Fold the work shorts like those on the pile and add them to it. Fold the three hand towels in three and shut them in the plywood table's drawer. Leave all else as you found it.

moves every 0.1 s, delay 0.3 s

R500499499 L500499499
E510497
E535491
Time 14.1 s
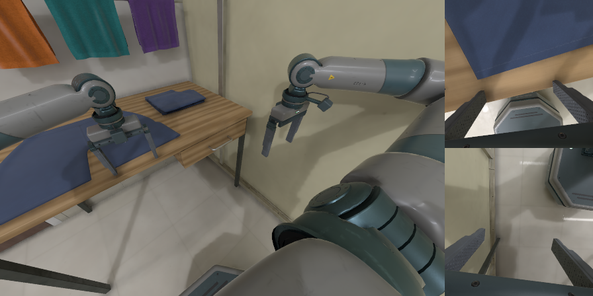C542 R552593356500600500419500442128e632528328 L421601341500600500581500558128e372543273 E465542

E568482
E599475
E617470
E617470
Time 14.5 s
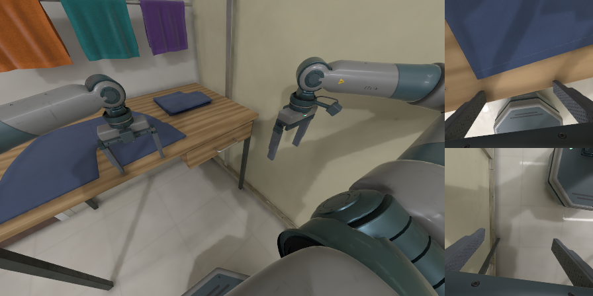C540 R561594352500600500414500448128e639529317 L430601346500600500586500552128e375543282 E469541

E598474
E565483
hold
hold
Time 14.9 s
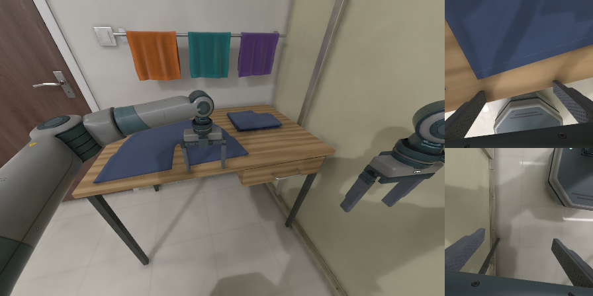C534 R610596309500600500400500493128e664532243 L491604364500600500600500507128e413546332 E496534

hold
hold
hold
hold
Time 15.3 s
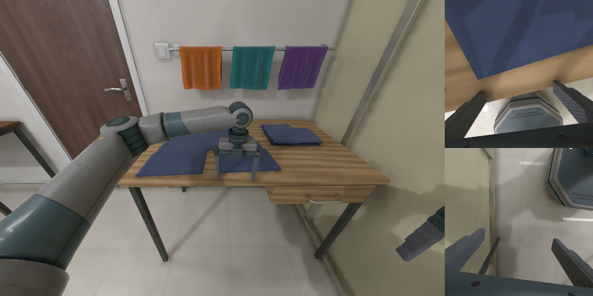C531 R622597290500600500400500509128e664533216 L513605364500600500600500491128e431547344 E506532

hold
R499497499 L499498499
R499494499e500496501 L499494499e501496500
R499489499e500491501 L499489499e501491500
R499484499e501486501 L499484499e501485500
R499479498e501482501 L499479499e501481500
R499475498e501479501 L499475499e501477500
R500471499e500477502 L499471499e501475500
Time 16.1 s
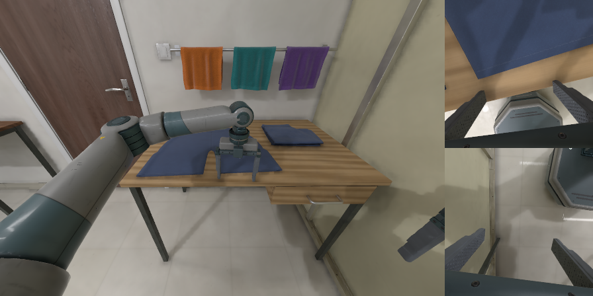C531 R622597289500600500400500510128e664532215 L513604363500600500600500490128e431546344 E506532

R500470499e500477502 L499471500e501475500
R499472499e501477502 L499473500e501476500
R499473499e501476502 L499473499e501475500
R499472499e501475502 L499472499e501474500
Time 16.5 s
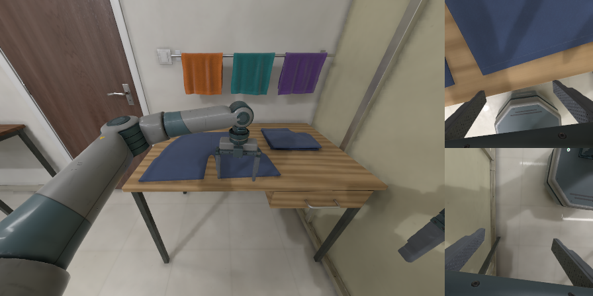C531 R622596289500600500400500510128e664532215 L513604363500600500600500490128e431546344 E506532

R499472499e500475502 L499471499e501474500
R499475498e500478501 L499475499e501477500
R499479498e501480501 L499479499e501480500
R499476499e501478501 L499476499e502477500
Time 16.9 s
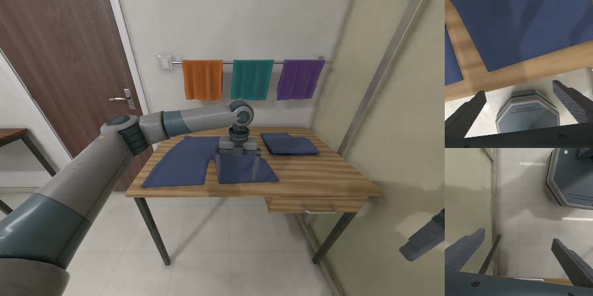C531 R622595289500600500400500510128e664532215 L513603363500600500600500490128e431546344 E506532

R499476499e501477502 L499476499e501477500
R499473499e501476502 L499473499e502475500
R499473498e501475502 L499473499e502475500
R499471499e501474502 L499471499e502473500
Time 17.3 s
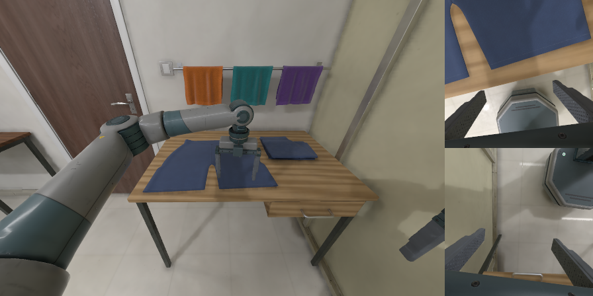C531 R622595289500600500400500509128e664532215 L513603363500600500600500490128e431546344 E506532

R499471499e500474502 L499471499e502473500
R499474499e500477502 L499474499e502476500
R500477499e501480501 L499477499e501479500
R500476499e501479501 L499476499e502478500
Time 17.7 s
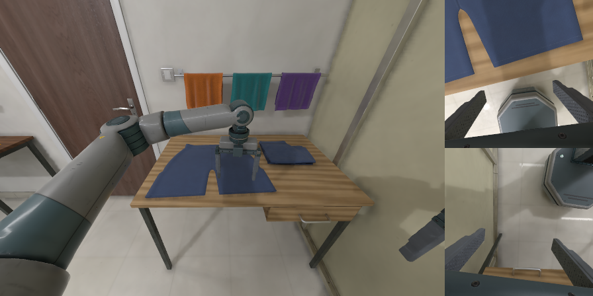C531 R622596289500600500400500510128e664532215 L513603363500600500600500490128e431546344 E506532

R499475499e501478501 L499475499e502477500
R499477498e501478502 L499477499e501478500
R499475498e501477502 L499475499e501476500
R499473499e501475502 L499474499e501475500
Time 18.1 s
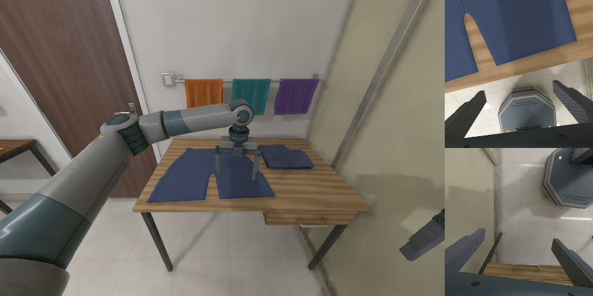C531 R622595289500600500400500510128e663532215 L513603363500600500600500490128e431546344 E506532

R499471499e500474502 L499471499e502473500
R499474499e500477502 L499474499e502476500
R499477498e501480501 L499477499e502479500
R499476498e501479502 L499477499e502478500
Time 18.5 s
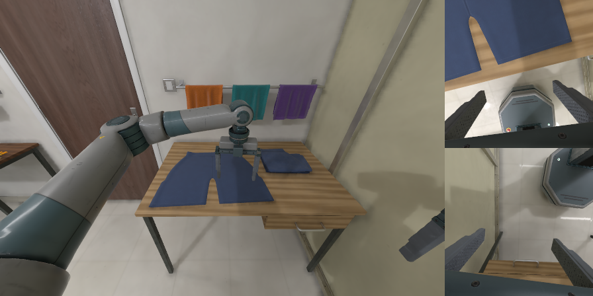C531 R622596289500600500400500509128e664532215 L513603363500600500600500490128e431546344 E506532

R499474499e501476502 L499475499e501476500
R499473499e501475502 L499473499e501474500
R499474499e501475502 L498473499e501475500
R499476498e501476502 L498475499e501476500
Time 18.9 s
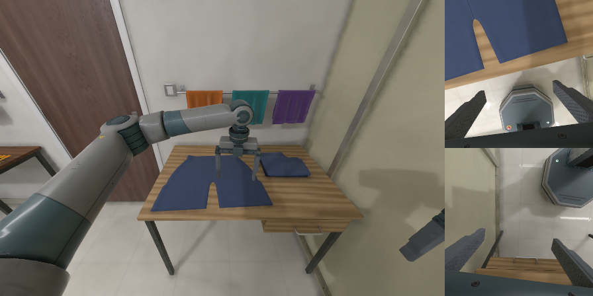C531 R622595289500600500400500510128e663532215 L513603363500600500600500490128e431546344 E506532

R499479499e501478502 L499480499e501479500
R499484499e501484502 L499485499e502484500
R499490499e501492502 L499490499
Re501497501
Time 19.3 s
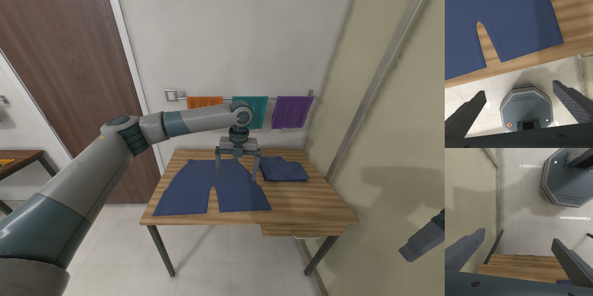C531 R622596289500600500400500510128e664532215 L513603363500600500600500490128e431546344 E506532

hold
hold
hold
L484506492502506498495
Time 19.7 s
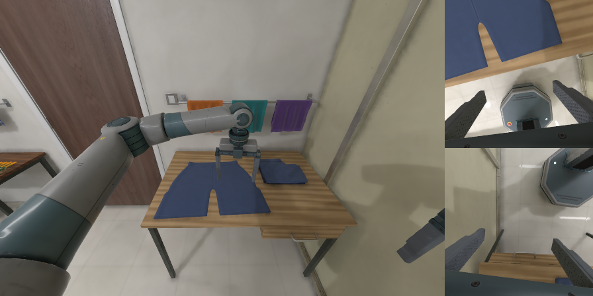C531 R622598289500600500400500510128e664533215 L513605363500600500600500490128e431547344 E506532

L470513486504513495490
L458519481505518493500
L456519480505519493495
L457519479505519493500
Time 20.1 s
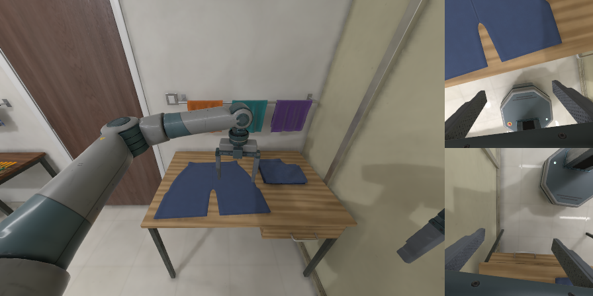C531 R622598289500600500400500510128e663532215 L512605363500600501599500489123e429547344 E506532

L458520479505519494495
L458520479505519494500
L457520479505519494495
R499498498 L457520479505519493500
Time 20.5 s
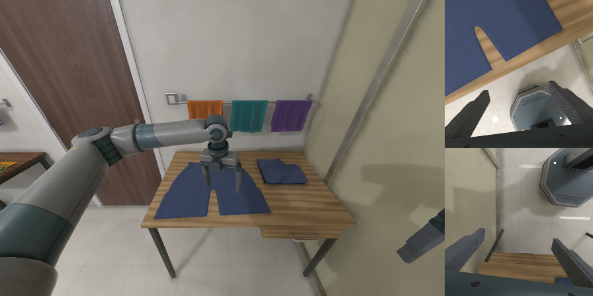C531 R622597289500600500400500509128e664533215 L499612356509599506594493467113e409554340 E506532

L457520479505519493495
L457520479505519493500e443513460
L457520479505519494494e444513456
L458520478505519494500e445510452
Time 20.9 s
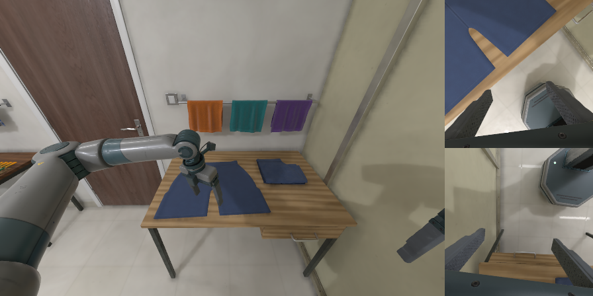C531 R622598289500600500400500510128e664533215 L484620350519598510583489446103e387562331 E506532

L458520478505519494495
L457520478505519494500
L457519478505519493495
L457519478505519493500
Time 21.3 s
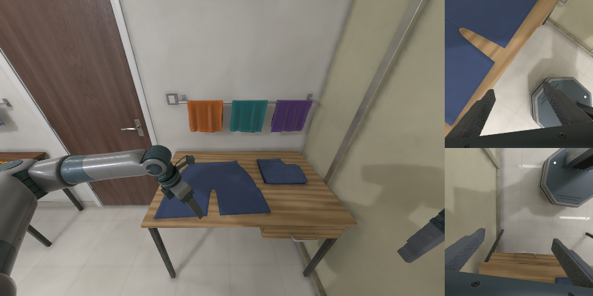C531 R622597289500600500400500510128e664532215 L470627343529595510567488427092e368566316 E506532

L458519478506519493495
L458519478506519494500
L458519478506519494495
L457520478505519494500
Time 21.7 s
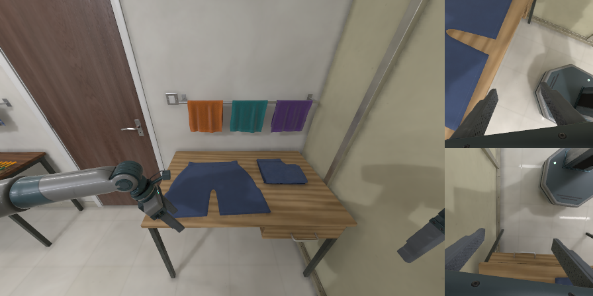C531 R622597289500600500400500510128e664533215 L455634335539592508548488413082e351568296 E506532

L457520478505519493495
L457520477506520493500
L457519477506520493495
L457519477506519494500
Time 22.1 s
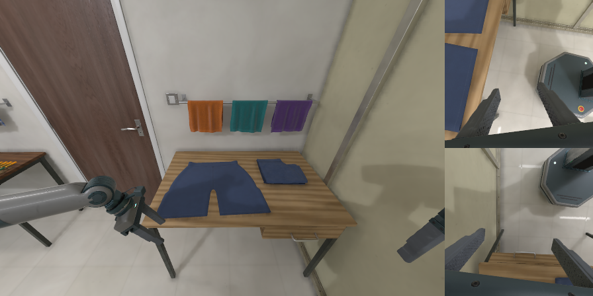C531 R622597290500600500400500510128e664533215 L440641328547588505526491404072e341566276 E506532

L460518479506518494500
L472513485504513496500
hold
L496501497
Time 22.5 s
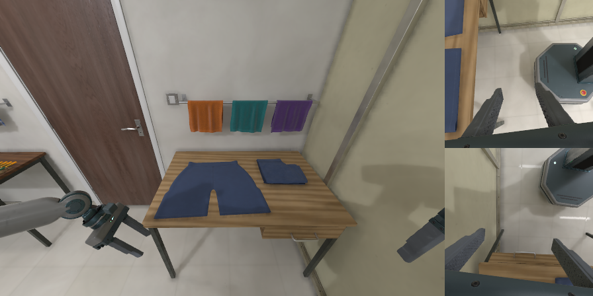C531 R622597290500600500400500510128e664533216 L426648320555584498502496400062e336562261 E506532

hold
hold
hold
hold
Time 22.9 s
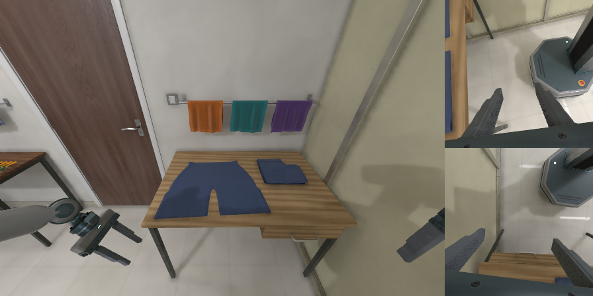C531 R623597290500600500400500510128e665533216 L419652317557582495491500400062e335561257 E506532

hold
L500499498
hold
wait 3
B502500500
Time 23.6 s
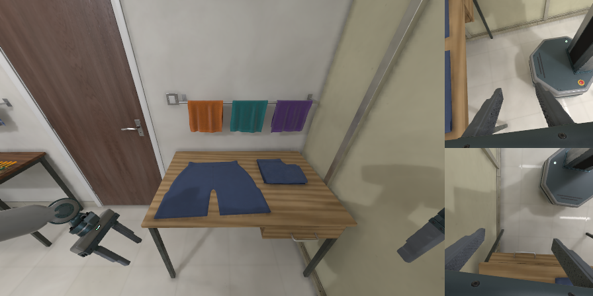C531 R623597290500600500400500510128e664533216 L418652316557582495491500400062e335561257 E506532

B510502502
B520504504
B531506506
B540508508
B549510510
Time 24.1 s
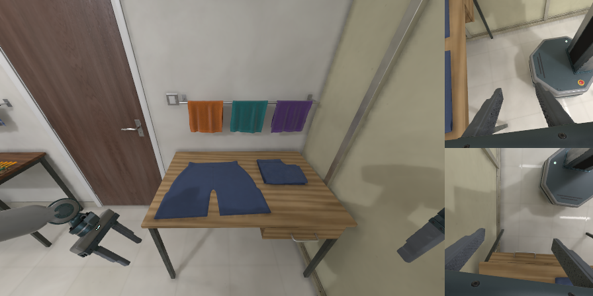C531 R622597290500600500400500510128e664533217 L418651317557582495491500400062e335561258 E506532

B555511511
B559511512
B561512512
B562512512
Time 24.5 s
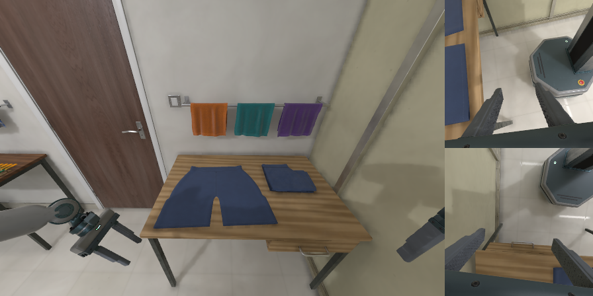C531 R622597290500600500400500510128e664533217 L418652317557582495491500400062e335561258 E506532

B561512512
B558511512
B552510511
B545509510
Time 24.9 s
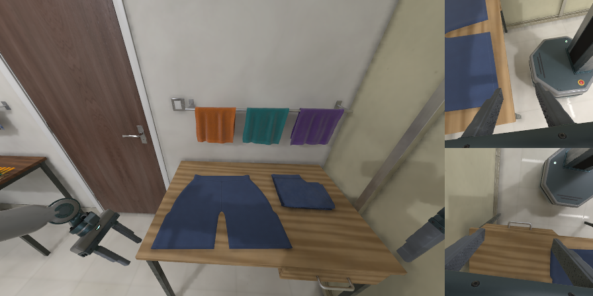C531 R622597290500600500400500510128e664533216 L418652316557582495491500400062e335561257 E506532

B537507508
B529505505
B518503503
hold
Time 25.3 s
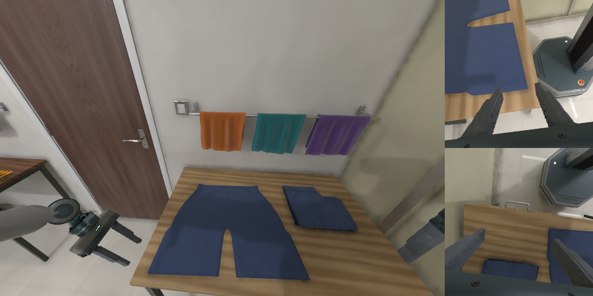C531 R622597289500600500400500510128e664532214 L418652315557582494491500400062e335560255 E506532

hold
hold
B501500500 E498508
E492531
